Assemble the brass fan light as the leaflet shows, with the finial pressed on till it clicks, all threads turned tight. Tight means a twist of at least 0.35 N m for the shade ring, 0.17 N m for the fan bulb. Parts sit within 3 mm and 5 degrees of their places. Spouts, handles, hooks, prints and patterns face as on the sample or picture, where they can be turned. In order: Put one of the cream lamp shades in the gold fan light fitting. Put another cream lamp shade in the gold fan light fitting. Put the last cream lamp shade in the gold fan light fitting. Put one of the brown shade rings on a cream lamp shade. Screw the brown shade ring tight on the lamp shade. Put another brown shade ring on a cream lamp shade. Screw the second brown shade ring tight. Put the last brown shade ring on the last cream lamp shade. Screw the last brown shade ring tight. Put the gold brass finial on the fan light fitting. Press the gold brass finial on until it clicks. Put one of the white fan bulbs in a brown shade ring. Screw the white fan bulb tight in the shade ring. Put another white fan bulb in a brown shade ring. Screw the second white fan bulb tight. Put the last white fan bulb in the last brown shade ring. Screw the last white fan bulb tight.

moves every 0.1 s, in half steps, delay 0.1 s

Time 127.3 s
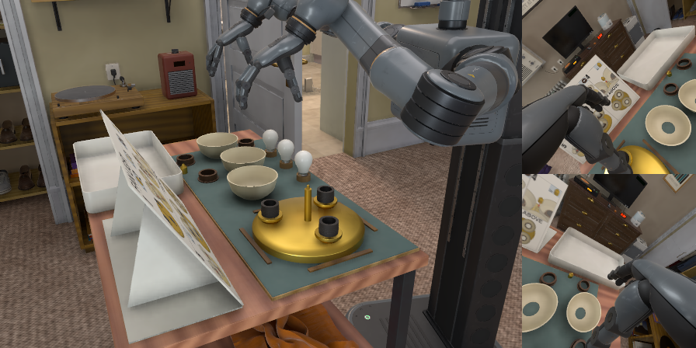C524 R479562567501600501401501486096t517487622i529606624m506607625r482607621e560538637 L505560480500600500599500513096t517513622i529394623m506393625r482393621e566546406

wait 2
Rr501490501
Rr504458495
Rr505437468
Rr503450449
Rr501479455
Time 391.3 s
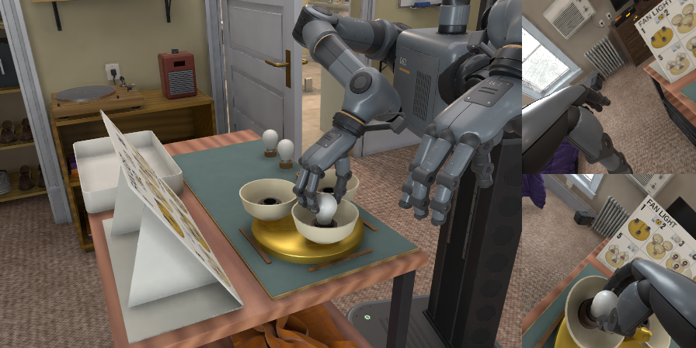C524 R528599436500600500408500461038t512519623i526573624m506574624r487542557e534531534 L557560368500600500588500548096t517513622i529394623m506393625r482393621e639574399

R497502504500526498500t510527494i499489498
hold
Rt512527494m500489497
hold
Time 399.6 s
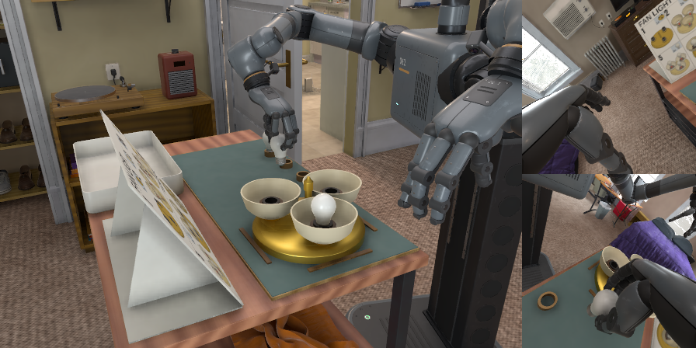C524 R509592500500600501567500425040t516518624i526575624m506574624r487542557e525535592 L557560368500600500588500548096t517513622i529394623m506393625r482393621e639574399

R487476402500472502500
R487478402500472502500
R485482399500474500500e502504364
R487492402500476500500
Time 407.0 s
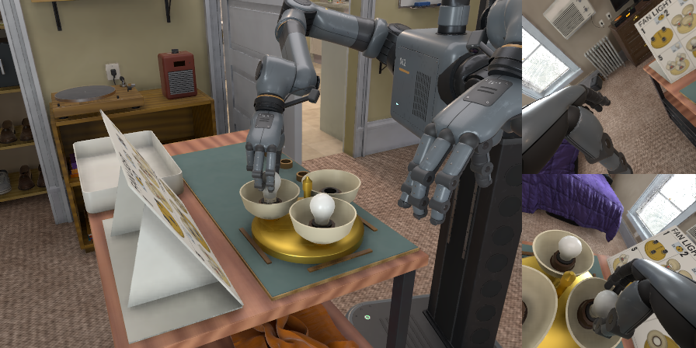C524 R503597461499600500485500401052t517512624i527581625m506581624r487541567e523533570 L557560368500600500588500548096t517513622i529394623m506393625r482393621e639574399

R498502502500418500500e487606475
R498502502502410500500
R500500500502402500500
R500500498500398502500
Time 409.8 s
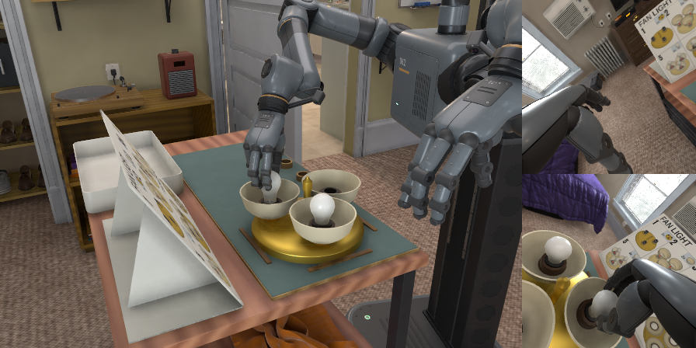C524 R502598461500600500444500417039t516518623i526574625m506574624r487542557e525523567 L557560368500600500588500548096t517513622i529394623m506393625r482393621e639574399

R500502498502598500500e512488437
R500502498502604500500
R500502498502606500500e524494411
R500502498502606500500
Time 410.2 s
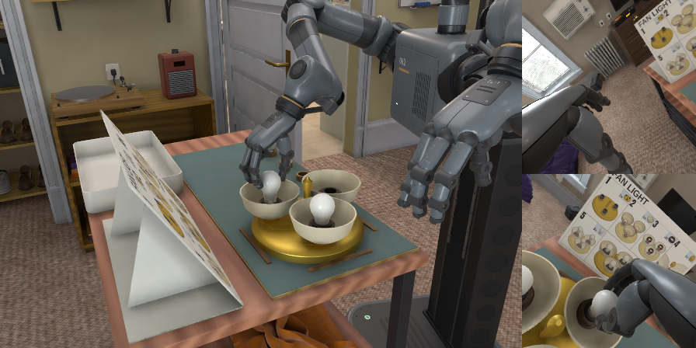C524 R502597461500600499403500474039t516518623i526574624m506574624r486542557e529522553 L557560368500600500588500548096t517513622i529394623m506393625r482393621e639574399

R500502498502606500500
R500500498502606500500e537526405
R500502498502600498500
R500502498502578498500
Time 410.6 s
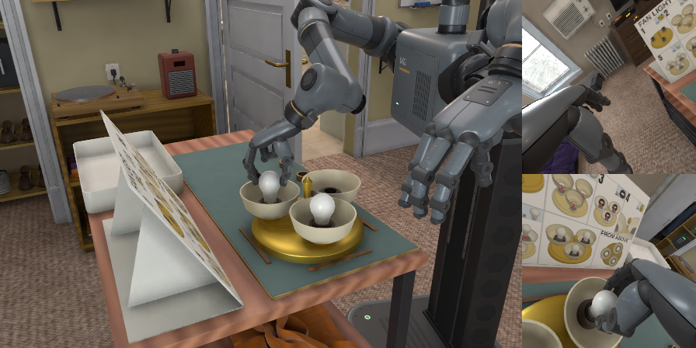C524 R502597461500600499413500549039t516518623i526574624m506574624r486542557e535527534 L557560368500600500588500548096t517513622i529394623m506393625r482393621e639574399

R500500498502552498500t504519496
R502500498502526500500
hold
hold
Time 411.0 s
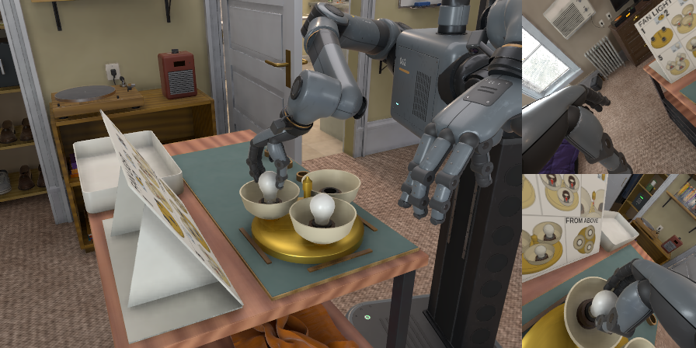C524 R502597461499600500433499574039t517518623i526574624m506574624r486542557e538530529 L557559368500600500588500548096t517513622i529394623m506393625r482393621e639574399

Rt503518497
Rt501509499i500496499m500496499
R500500500t499500500i500500501m500500501
R500500500500498500500t500499500i500501500m500501500
Rt500498500i500501500m500502500
R500502500500492500500t500498500i500502500
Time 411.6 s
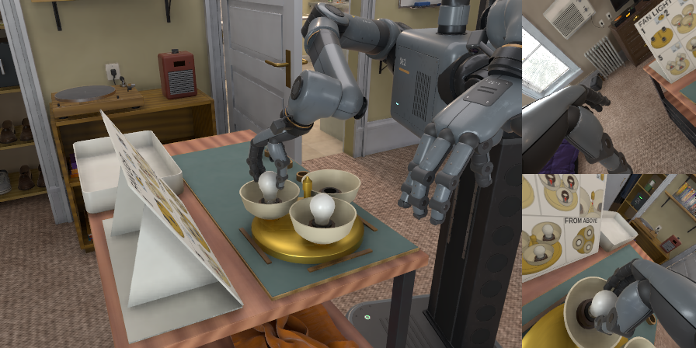C524 R502597461499600500432499573043t517516624i526576625m506575624r486542557e538530529 L557560368500600500588500548096t517513622i529394623m506393625r482393621e639574399

R500502500500484500500t500497500i500503500m500503500
R500500500500462500500t500496500i500505500m500505500r500499504e486478530
R500500500500436500500t500497500i500503500m500505500r500498506
R500498502500416500500t500499500m500503500r500498507
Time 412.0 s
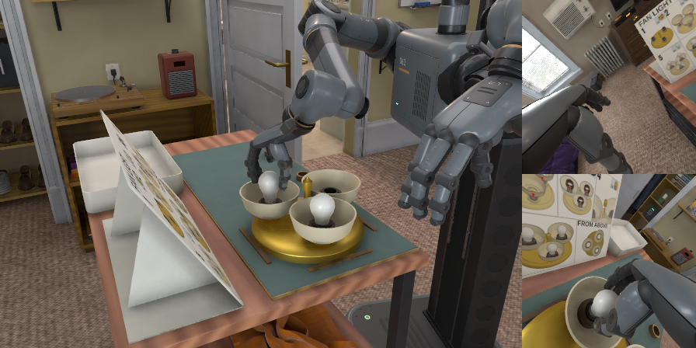C524 R502598460499600501414499552051t517512624i527581625m506580625r487541560e535526535 L557560368500600500588500548096t517513622i529394623m506393625r482393621e639574399

R500500502498404500500r500499505e470468582
R500500502498400500500r500500504
R502500502500400500500
R502500500500400500500e475500587
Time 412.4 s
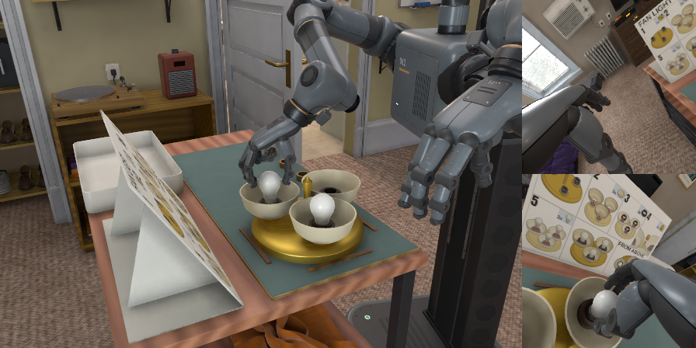C524 R502598460500600500402500482052t517512624i527581625m506581625r487540566e529522552 L557560368500600500588500548096t517513622i529394623m506393625r482393621e639574399

R500500502500398500500
R498498502500398500500e484510570
R498500502498402500500
R498500500498412500500e498498530
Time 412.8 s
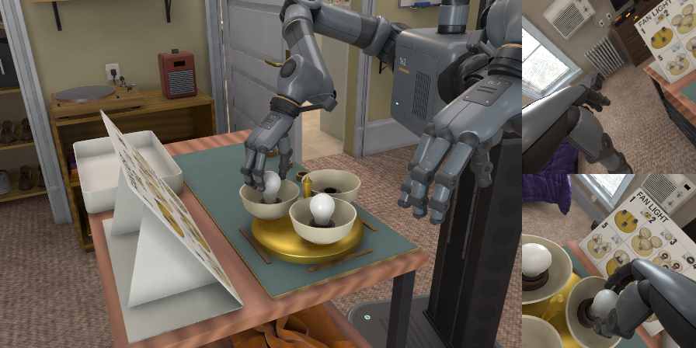C524 R503598461499600501440500420052t517512624i527581625m506581625r487540567e525523567 L557559368500600500588500548096t517513622i529394623m506393625r482393621e639574399

R496498499498424500500
R496496497500430500500
R500498498500428500500e475582511
R500500502500426500500e473610503
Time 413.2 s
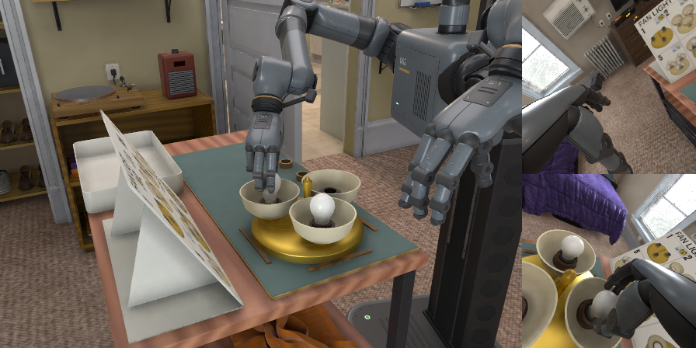C524 R503598460499600500491500400052t517512624i527581625m506581625r487540567e523530570 L557560368500600500588500548096t517513622i529394623m506393625r482393621e639574399

R495502505500420500500
R498500502502408500500
R500500498502400500500
R502502498500398500500
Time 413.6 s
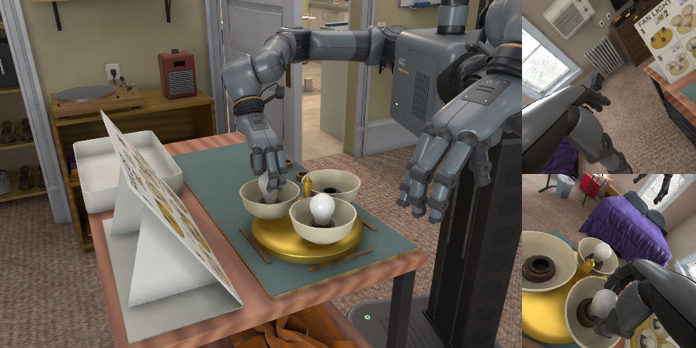C524 R502598461500600500553500415052t517512624i527581625m506581625r487540567e522547560 L557559368500600500588500548096t517513622i529394623m506393625r482393621e639574399

R502502500500408500500
R500500500502432500500e533496403
R500500500502458502500
R502500502502480502500
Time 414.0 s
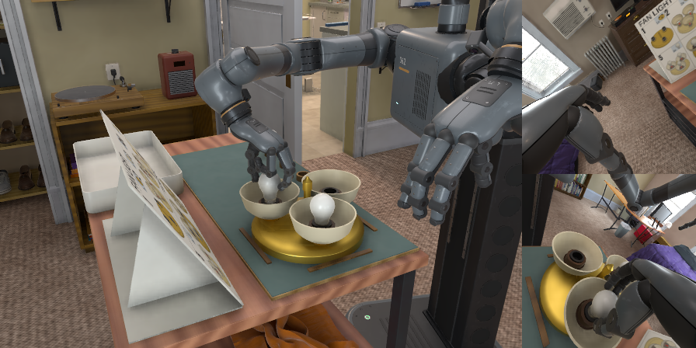C524 R502597460501600499588499453052t517512624i527581625m506581625r487540567e527549541 L557559368500600500588500548096t517513622i529394623m506393625r482393621e639574399

hold
hold
R498500500
hold
